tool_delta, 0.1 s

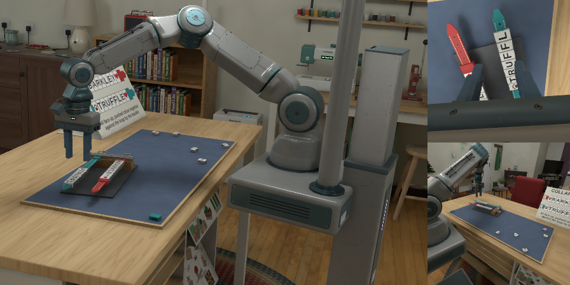R -336 476 1424, 0 100 1, -96 0 29, 42. Camera 601, 2 28 96, 100 -6 0

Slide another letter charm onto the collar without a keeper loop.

R442479499500500539500
